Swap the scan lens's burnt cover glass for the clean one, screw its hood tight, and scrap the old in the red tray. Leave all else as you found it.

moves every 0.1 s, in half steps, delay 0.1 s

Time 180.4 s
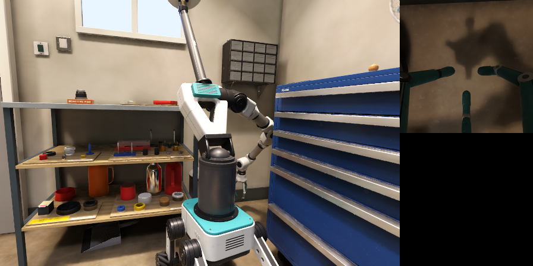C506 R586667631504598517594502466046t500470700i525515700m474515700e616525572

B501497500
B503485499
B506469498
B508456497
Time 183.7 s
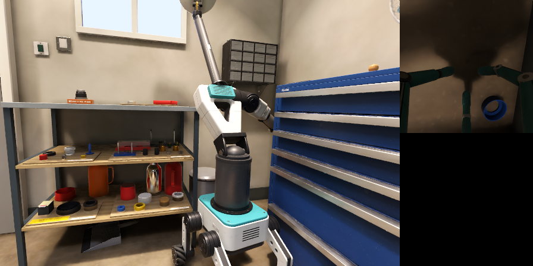C506 R664692580516598508596487476046t500470700i525515700m474515700e637531578

R586472415489490500500
R566474435491492499500
R543478456494496500500e491512503
R523486475496498500500e488512507
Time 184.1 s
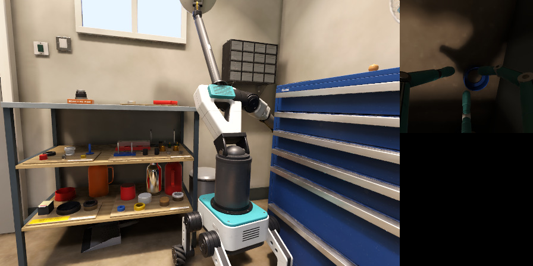C506 R678688567515599503597485482046t500470700i525515700m474515700e638531576

hold
hold
hold
hold
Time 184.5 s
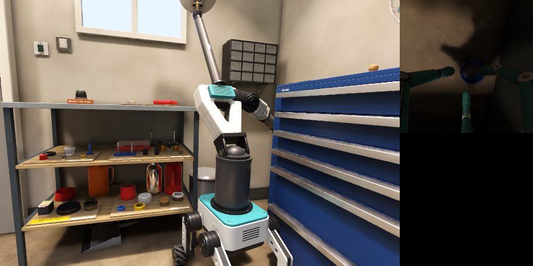C506 R680687565515599501597485483046t500470700i525515700m474515700e637532577

hold
hold
hold
R499496498
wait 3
Rt500505500i496497500m503498500
Ri494496502m506496502
hold
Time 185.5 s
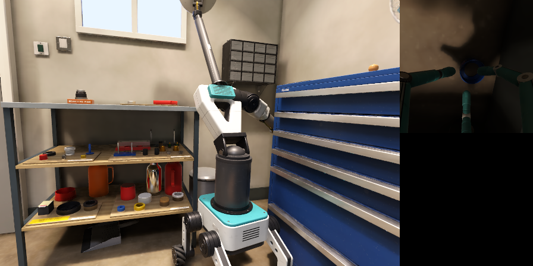C506 R681687565516599501597485483042t500473700i523513700m476514700e637532577

Ri493496501m507496501
Ri491495499m509495499
Ri490494498m510495498
Ri492496498m509495498
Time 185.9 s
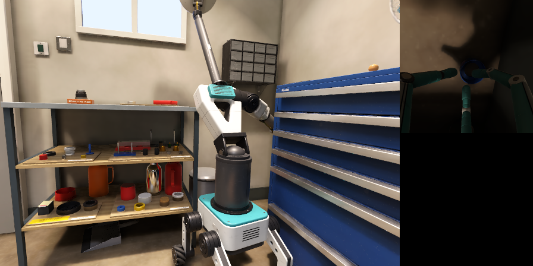C506 R680687565515599501597485483025t500475700i514508701m485508701e637532577

hold
Ri498499500
hold
hold
R501510497
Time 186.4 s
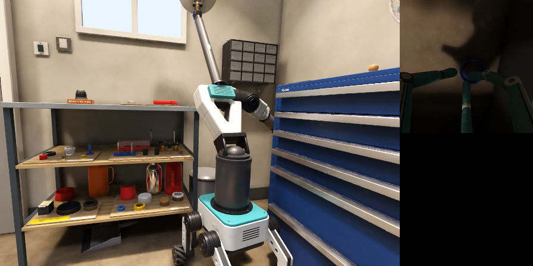C506 R680687565515599501597485483016t500475700i508505700m492505699e637532577

R506526498
R506542498501500497500
R506546500
R506540500
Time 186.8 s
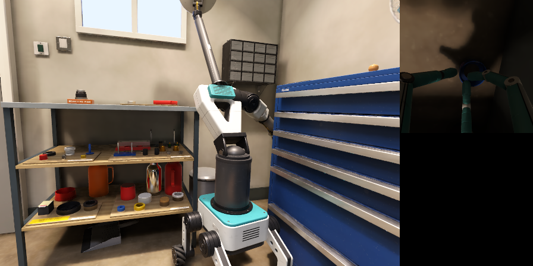C506 R682692564516599501597485483015t500475700i508504700m492505699e634537576

R504530500501500497500
R503516501
R500506500
hold
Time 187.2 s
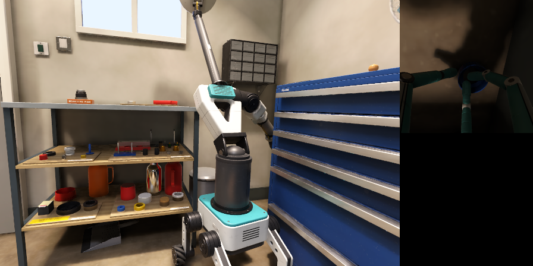C506 R682698565517599502597484483015t500475700i508504700m492505699e628546572

hold
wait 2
R497500499
R497504499
R497508499
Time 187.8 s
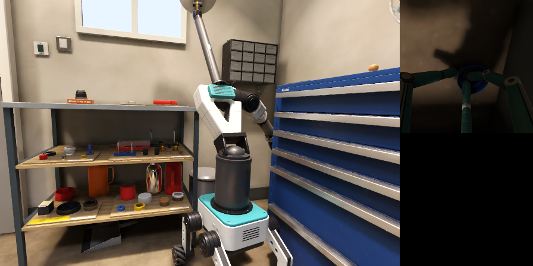C506 R683698565517599502597483483015t500475700i508504700m492505699e627547572

R497508499
R497506499
R499508496
R501506497
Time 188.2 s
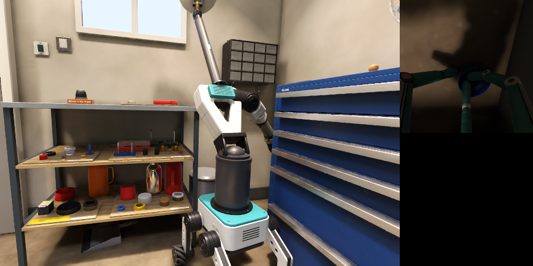C506 R682700565517599502597484483015t500475700i508504700m492505699e625550570

R499508498
R497508499
R497494499
hold
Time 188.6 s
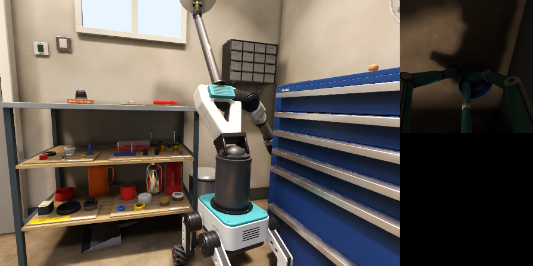C506 R682702565517599502597484483015t500476699i508504700m492505699e623553568

Rt500498502
hold
Rt500498501
Rt500498500
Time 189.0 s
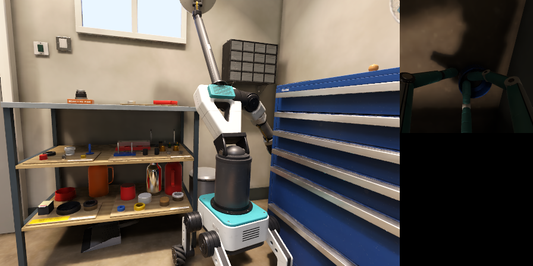C506 R683701565517599502597484483015t500476700i508504700m492505699e624552568

Rt500505499i498499500m501499500
R497496499502500499500t500507499i495497500m504498500
R496496500
Rt500505500m504498500
Rt500503499i494497497m505497498
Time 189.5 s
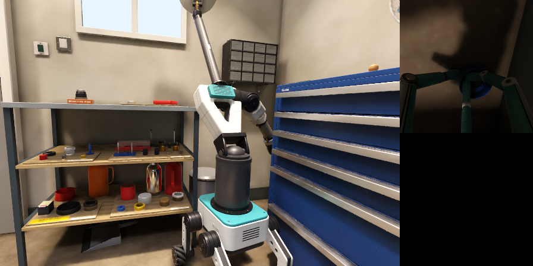C506 R682702565517599502597484483007t500482699i505502700m494504700e624552568

Rt500512496i482490491m516490492
Rt500519492i473485485m525485486
Rt500520492i473485485m526485486
Rt500519493
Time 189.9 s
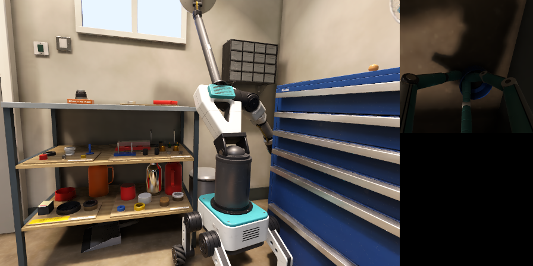C506 R682702565517598502597483483003t500485698i503502699m496503699e624552569

hold
hold
R497488499
R497480499
R497468499
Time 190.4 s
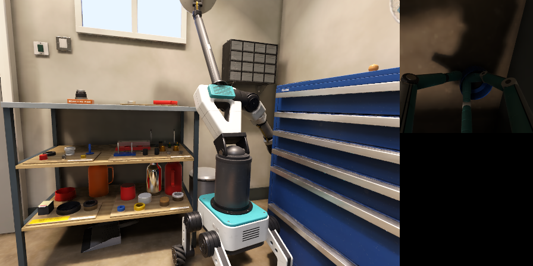C506 R682701565517598502597483483003t500485698i503502699m496503699e624552569

R495460498
R495450498
R493444498499500503500t500514496i475484486m524485487
R491444499t500508498i480488490m517490492
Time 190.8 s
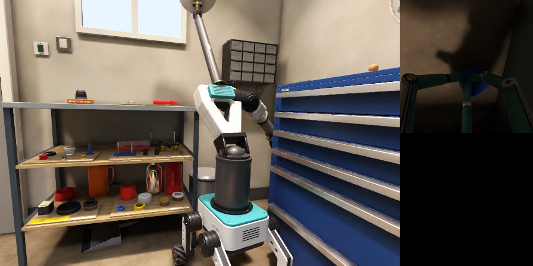C506 R682696565518598502597483483001t500488696i504503700m497502699e630544573

R493448498t500503500i487492494m510494495
R493456498t500501501i490494496m507496497
R495464498
R495476498501500502500
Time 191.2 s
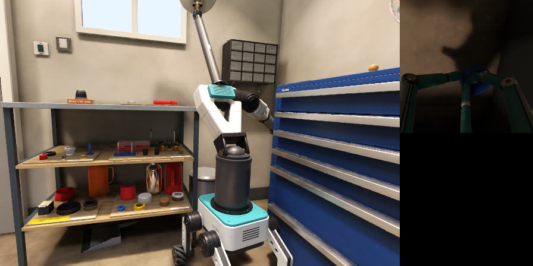C506 R681688565517599502597484483002t500486698i504502700m496501699e637533576

Rt500505499i488494495m509497497
Rt500506498i487493494m510496496
Rt500507498i485492493m512495495
R499496496t500508498i484492493m513494495
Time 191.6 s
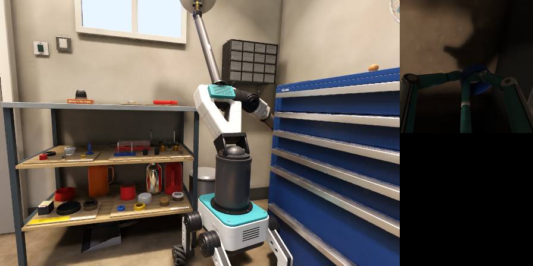C506 R680686565516599502597485483003t500485698i505502700m496501699e639530577

Rt500508498
R494496502
R484494514502504499500i484490492m513495494
R473492531504508500500t500508497i483489492m514495494
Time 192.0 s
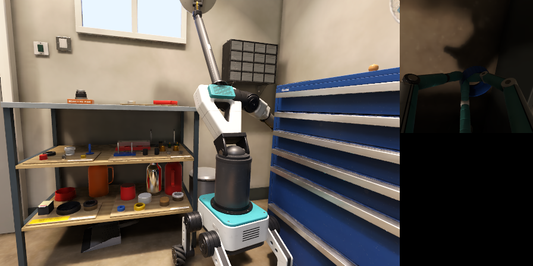C506 R680686565516599502597485483001t500487698i503504700m497498698e639530577

R462490546506510500500
R452488560508512499500
R441486571509514501500t500509497
R431484579509518501500t500510497i483488491m516495493
